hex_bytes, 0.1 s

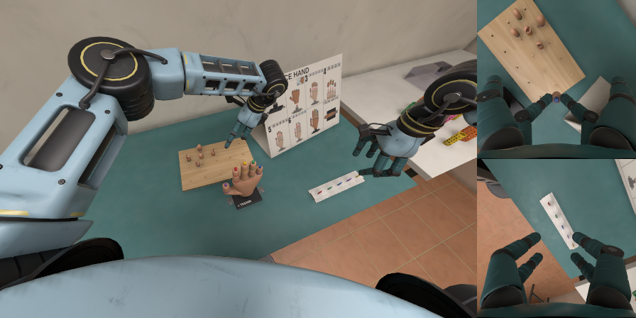R 350 366 231, 0 100 0, 14 0 99, 45, tips 19 -31 131, 19 31 131, -19 31 131, -19 -31 131. L 5 422 400, -33 94 13, 35 -1 94, 112, tips 19 84 122, 19 -84 122, -19 -13 131, -19 14 131. Base. Camera 567, 0 83 55, 100 0 0

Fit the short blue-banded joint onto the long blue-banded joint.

80080080080080080097C80080080080080080080080080080080080080D7476CF8517FA724000800800800800800800800800800800800800800800800
